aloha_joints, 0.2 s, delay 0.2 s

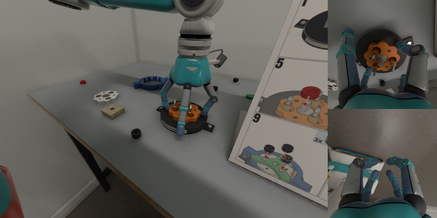R joints -12 51 -101 75 -41 -32 -23, -155 -412 450, -1 0 -100, -89 45 1, 30, tips 0 -22 123, 21 0 123, 0 22 123, -21 0 123. L joints 75 47 -77 116 -100 84 13, 384 146 851, 1 2 -100, 33 -94 -1, 74, tips 0 45 123, 78 0 121, 0 -42 123, -84 0 118. Torso joints 411. Base. Head 34 34. Camera 150 50 1021, 68 47 -57, 56 -83 0
[1.310, 0.820, -1.350, 2.019, -1.750, 1.461, 0.234, 0.59, 0.000, 0.045, 0.123, 0.078, 0.000, 0.121, 0.000, -0.042, 0.123, -0.084, 0.000, 0.118, -0.205, 0.883, -1.758, 1.302, -0.718, -0.567, -0.409, 0.24, 0.000, -0.022, 0.123, 0.021, 0.000, 0.123, 0.000, 0.022, 0.123, -0.021, 0.000, 0.123, 0.411, 0.000, 0.000, 0.000, 0.600, 0.601]

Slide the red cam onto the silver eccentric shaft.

[1.310, 0.820, -1.350, 2.019, -1.750, 1.461, 0.234, 0.68, 0.000, 0.050, 0.123, 0.092, 0.000, 0.112, 0.000, -0.050, 0.123, -0.091, 0.000, 0.113, -0.205, 0.883, -1.758, 1.302, -0.718, -0.567, -0.409, 0.24, 0.000, -0.022, 0.123, 0.021, 0.000, 0.123, 0.000, 0.021, 0.124, -0.021, 0.000, 0.123, 0.411, 0.000, 0.000, 0.000, 0.598, 0.601]
